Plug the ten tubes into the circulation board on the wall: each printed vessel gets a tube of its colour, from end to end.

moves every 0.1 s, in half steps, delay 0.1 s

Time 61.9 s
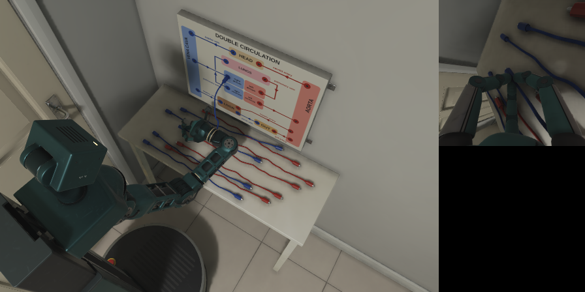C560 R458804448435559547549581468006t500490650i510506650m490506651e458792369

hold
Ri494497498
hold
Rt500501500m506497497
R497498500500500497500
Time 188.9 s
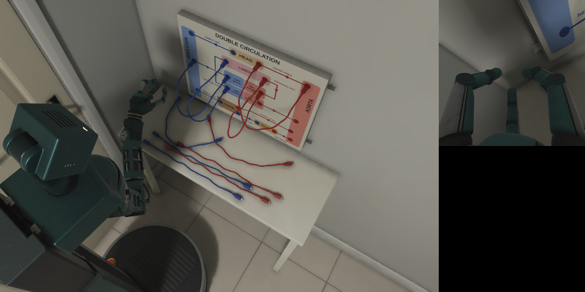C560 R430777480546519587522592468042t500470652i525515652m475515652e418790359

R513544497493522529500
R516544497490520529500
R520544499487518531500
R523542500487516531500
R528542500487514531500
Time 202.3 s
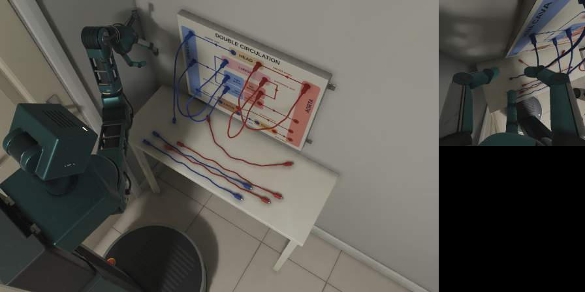C560 R432726476554582519530502405052t500466653i530517652m470517652e411736415

R511606507454478509500
R513608503455478511500
R514606499456480510500
R518606493458482508500
R518604488461482509500
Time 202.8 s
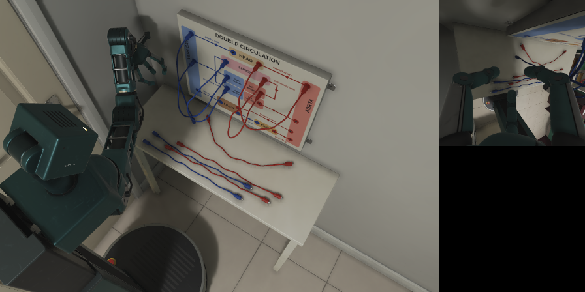C560 R434755476546588490549466420052t500466653i530517652m470517652e418737415

R525600480465484511500
R531592472468486511500
R536574468476492509500
R538558467484494505500
R534538469
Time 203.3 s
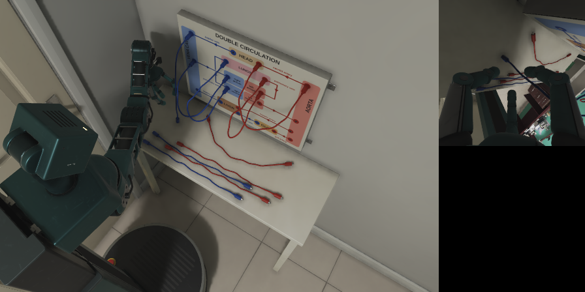C560 R442782469541585467563447442052t500466653i530517652m470517652e427741413

R528520474
R516508485
R506502495
hold
hold
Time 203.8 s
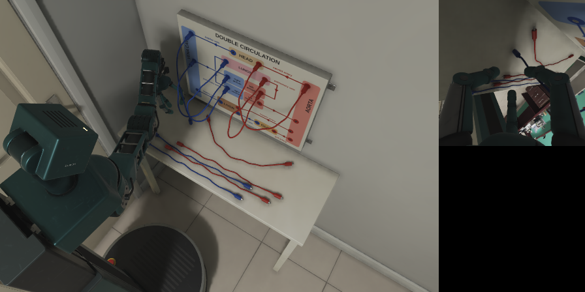C560 R447786464541585467564447444052t500466653i530517652m470517652e429746411

hold
hold
R506508498500494500500
R513518497499488498500
R517526496497482497500
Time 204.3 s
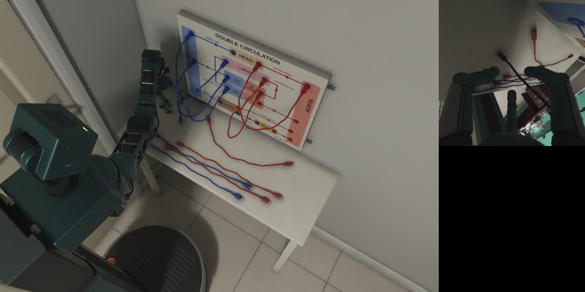C560 R447786464542585467564447445052t500466653i530517652m470517652e429747411

R520528496497478497500
R523536494497476497500
R528542493497476497500t500503500i498499500m502499500
R529544492497478497500t500505500i496498500m504498500
R531542490497480497500
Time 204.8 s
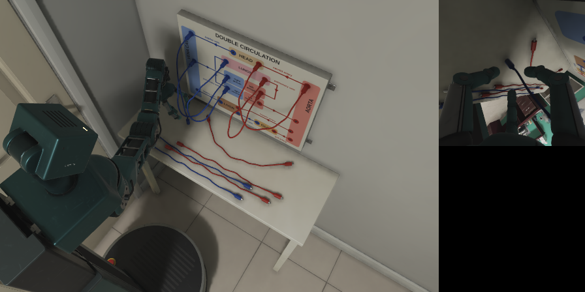C560 R454795463550583474572444460051t500467653i529517652m471517652e430753407

R526534491497486497500t500502500i499499500m501499500
R522524492499492498500t500505498i494497498m505497498
R516514495t500501500i499499500m501500500
R512506496502498499500t500504499i496498499m504498499
Rt500498501i501501501m499500501
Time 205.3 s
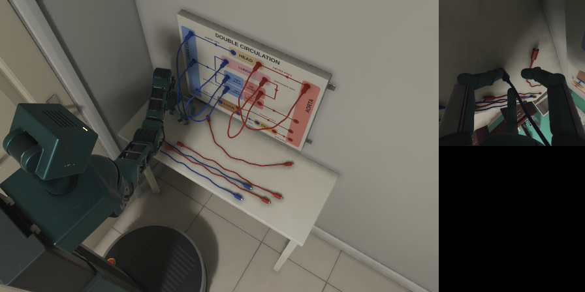C560 R460803461554581479575442469039t500473652i524514652m476514651e433758403

R503500497500500500500
hold
hold
hold
R493502501t500503500i498499500m502499500
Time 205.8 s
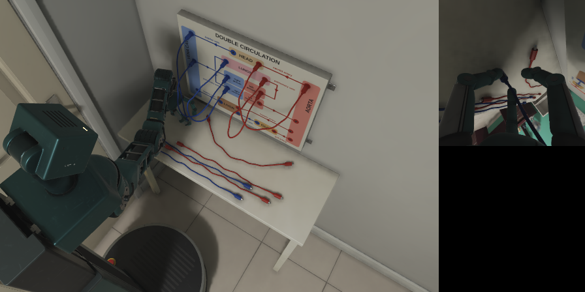C560 R461803461555581479575442469040t500472653i525514652m475514652e433758403

R487502500t500509500i493496500m506496500
R485504497t500501500i499499500m501499500
R487502497t500504498i494496498m506497498
R495502497t500504500i497498500m503498500
R503500497t500511501i492496501m507496501
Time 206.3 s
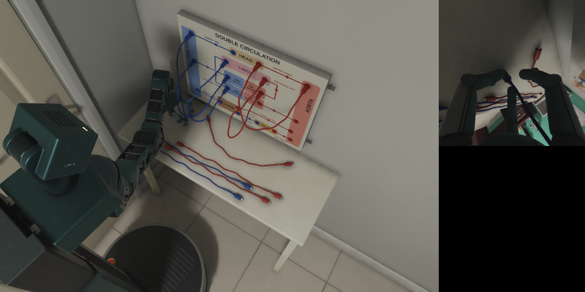C560 R458804461555581479575442469031t500476652i521512652m479512652e431759403

Rt500507501m506497501
Rt500503498i495497498m505497498
Rt500503500i498499500m502499500
Rt500504500i496498500m503498500
Rm502499501
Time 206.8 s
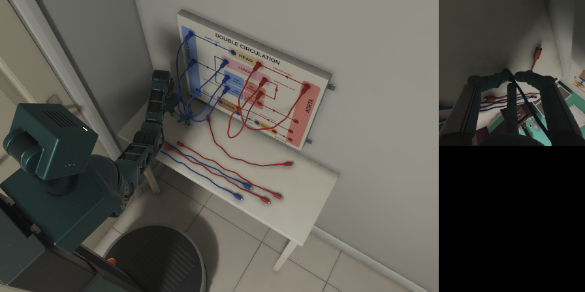C560 R459804460555581479575442469013t500486652i513507652m487508651e432759403

Rt500505500i496497500m504498500
Rt500505500i495497500m504498500
Rt500503500i499500500m501500500
Rt500502498i495497497m505497497
Rt500504496i492496494m508496495
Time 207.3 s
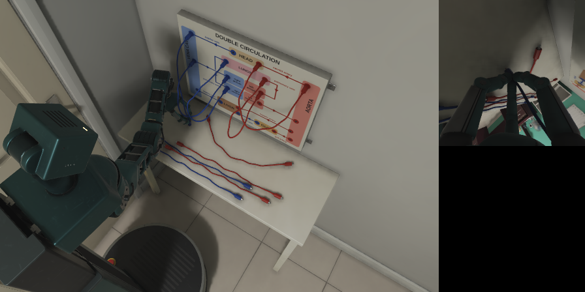C560 R459804460555581479575442469006t500491653i510506654m489507653e432759403

Rt500506497i491495495m508495496
hold
hold
hold
hold
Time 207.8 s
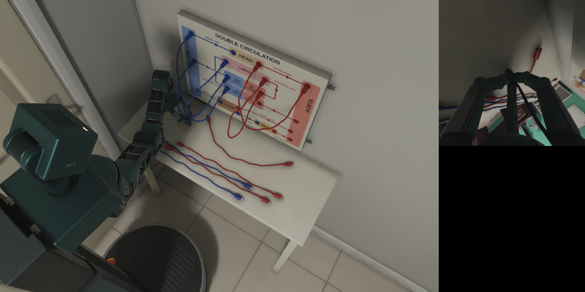C560 R459804460555581479575442469004t500492652i509505653m489506652e432759403

R493486501504498492500
R487472503510496481500
R477458503516494472500
R470448498519492466500
R462438492523490461500
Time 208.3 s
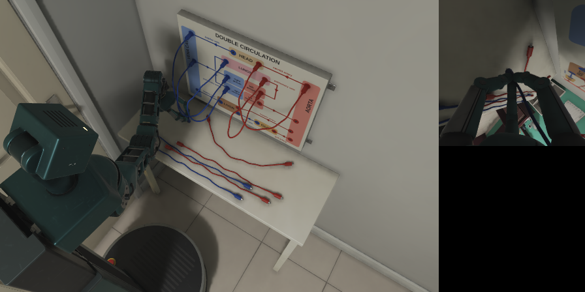C560 R456797461567573488567434466004t500492652i509505653m489506653e424765399

R459434484526488459500
R455428477526484459500
R456426468526482459500
R460420463525482461500
R466416461522484464500
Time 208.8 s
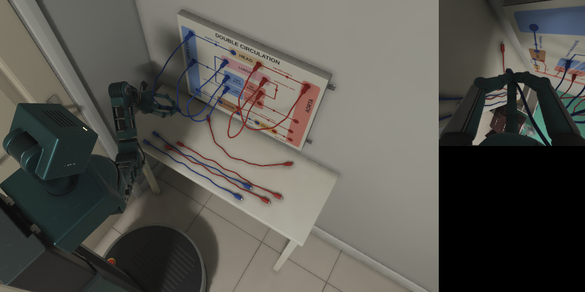C560 R446779457587548511548423458004t500492652i509505653m489506653e413774388

R474412459520486468500
R486410457517486471500
R500408459516490472500
R513408461514492473500
R528410464511494476500
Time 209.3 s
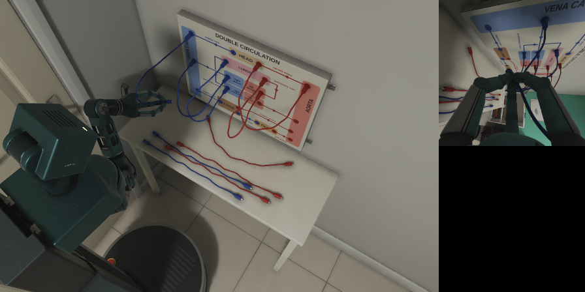C560 R441752445594515531530420447004t500492652i509505653m489506653e406780378

R539414466508496478500
R547416469506498479500
R551416471505498478500
R555416476502498477500
R557416482501498476500
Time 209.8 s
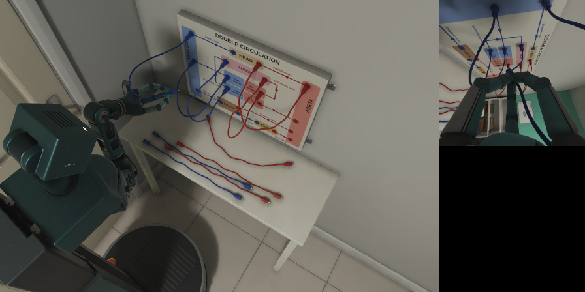C560 R451731438593496535518419444004t500492652i509505653m489506653e408779381

R558418489498498476500
R559418496494498474500
R561418502490496472500
R563420505488494469500
R566424508482492465500
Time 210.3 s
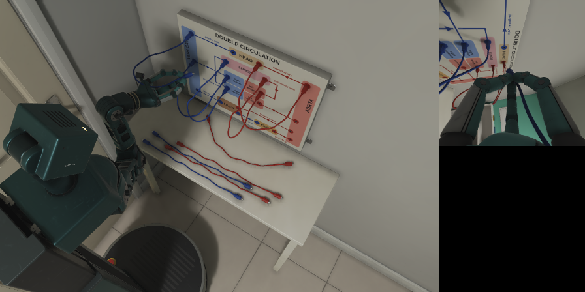C560 R469706435588474539498415448004t500492652i509505653m489506653e420770394

R567430513477490465500
R564442512473488463500
R557458510470486463500
R550470508468484461500
R542480507467484462500
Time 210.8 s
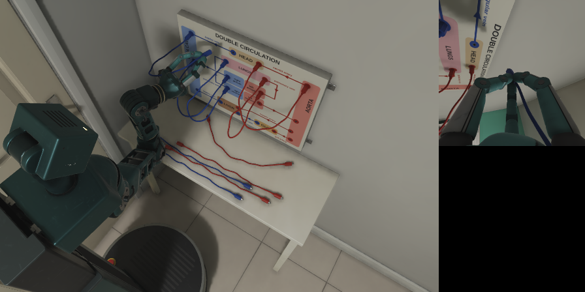C560 R484690438573459554475410465004t500492652i509505653m489506653e436764398

R537488504467484465500
R531496503467484465500
R526502500468484464500
R523510497468484464500
R519518495467484462500
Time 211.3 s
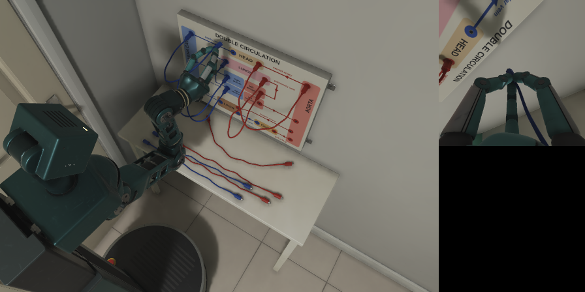C560 R492688440549458576449415486004t500492652i509505653m489506653e454763392

R515526493468484461500
R511536491471484461500
R505544491473484460500
R501552489474486462500
R502556490477488462500
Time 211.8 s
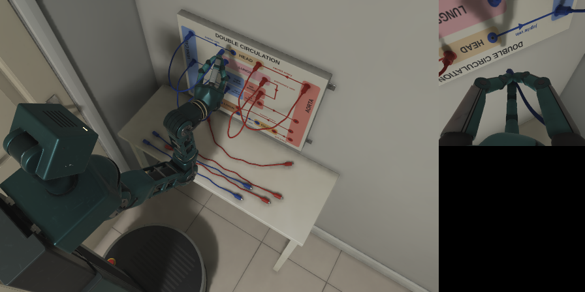C560 R495696439523469592423436498003t500493652i509505653m489506653e463768380

R510550502482492468500
R518540519488496479500
R520522530494498489500
R518508532499500498500
R511500520
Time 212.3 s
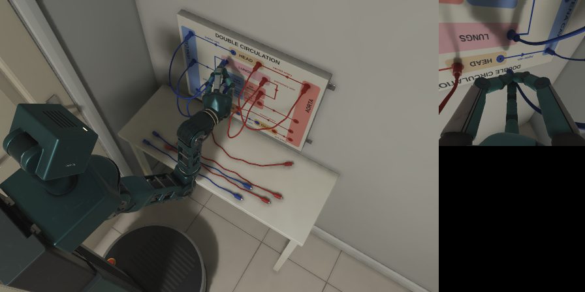C560 R498708441510479597410457500003t500493652i509505653m489506653e461775371

R505500506
hold
hold
R502500506495508504500
R506502513489516506500
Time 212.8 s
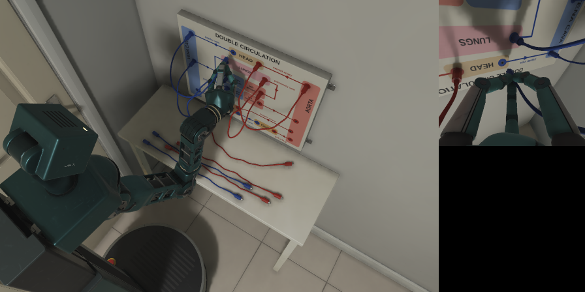C560 R500708444511479597410456501003t500493652i509505653m489506653e461774372

R507502515488518507500
R507500515491514508500
R507498512495508504500
R506496508
R502498506
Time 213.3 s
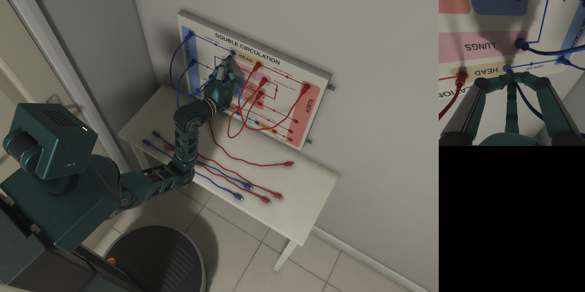C560 R502708447524487596413452515003t500493652i509505653m489506653e460770379

R501496507
R503498507
R505500509
R506502511
R506502511
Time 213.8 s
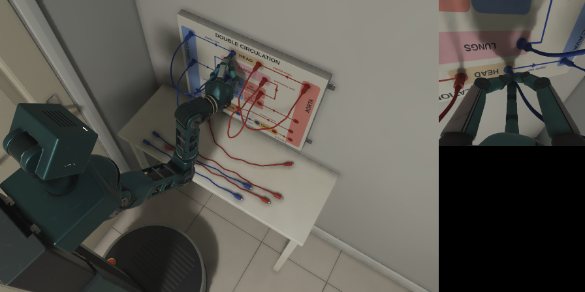C560 R503708449524488596413452515003t500493652i509505653m489506653e461769380

R507504512
R511506517
R512506518
R512508518
R513510523
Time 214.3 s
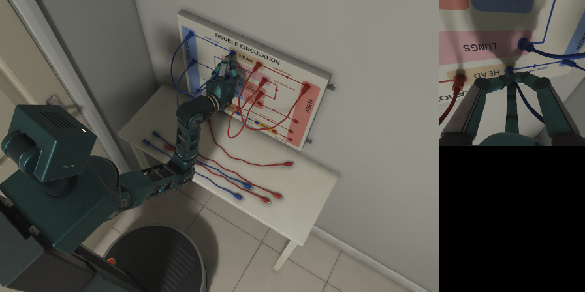C560 R504708450523487596413453515003t500493652i509505653m489506652e461769380

R514510527
R514510527
R516512526
hold
hold
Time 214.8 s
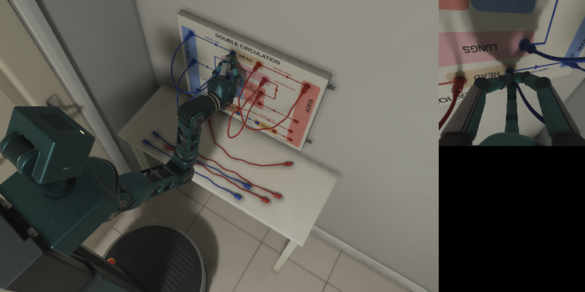C560 R504708451523486596413453514003t500493652i509505652m489506652e460769380

R510508518
R505506509
R498502501
R496498495
R496498495
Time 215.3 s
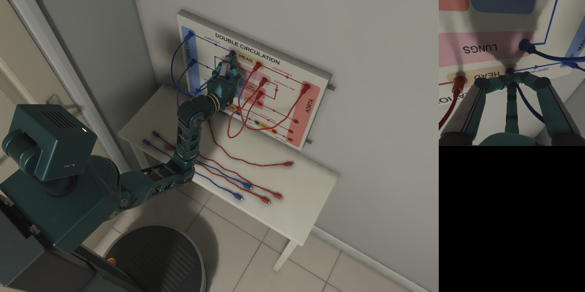C560 R504708451524487596413452515003t500494652i509505653m489506653e461769381

hold
hold
Rt500501499i494496497m506496497
R499498498t500494500i500500498m500500498
Rt500487501i508504499m494504499
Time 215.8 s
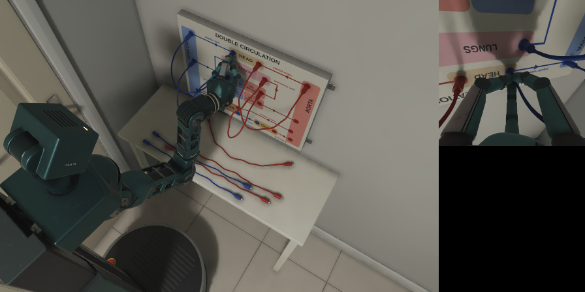C560 R504708451524488596414452515004t500493651i509505653m489506653e461769381

Rt500485501i510506500m492505500
R499500496t500490501i510506501m492505501
R502504493i505503501m496503501
R509510485
R513516471
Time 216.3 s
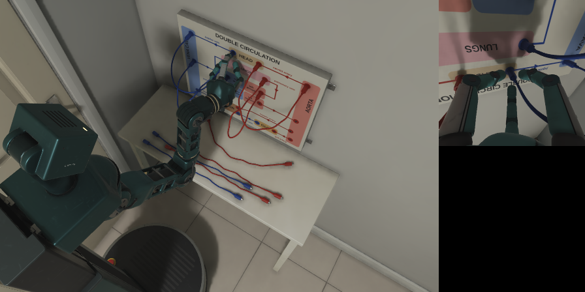C560 R505709449524488596413452515028t500478653i520511653m481511653e461770379

R509518451
R504522435
R495524424500496500500
R487528420499490498500t500497500i502501500m498501500
R480528434501478494500t500493500i506503500m494504500
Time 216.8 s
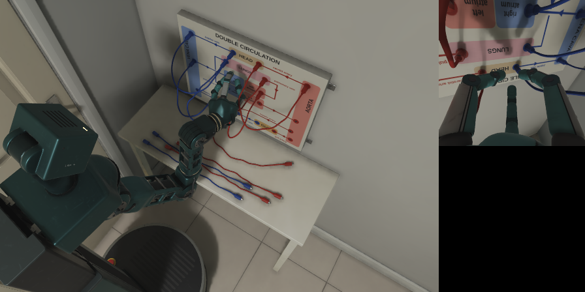C560 R504715432521488597413453513029t500477653i520512653m480511653e462777366

R472528450502468493500
R471530449502466490500t500496500
R474532439501468489500
R481538425500474487500
R487546415499482486500
